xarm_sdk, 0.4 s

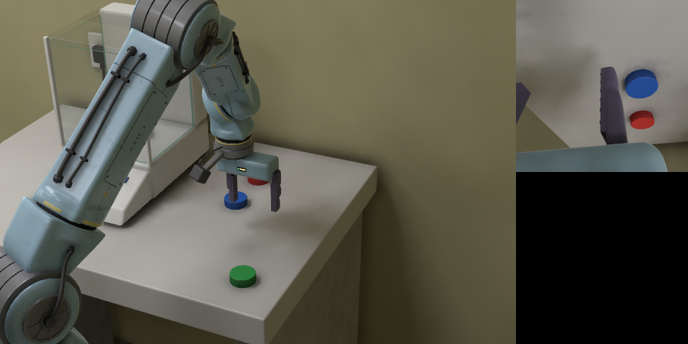R 562 -47 868, 0 0 -100, 0 100 0, 72. Camera -610 -677 1652, 78 39 -49, 43 -90 -3
arm.set_servo_cartesian([562.3, -47.5, 868.3, -179.9, 0.2, -179.9])
arm.set_gripper_position(844)

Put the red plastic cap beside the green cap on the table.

arm.set_servo_cartesian([648.5, -12.3, 866.5, -179.8, 0.4, -180.0])
arm.set_gripper_position(837)
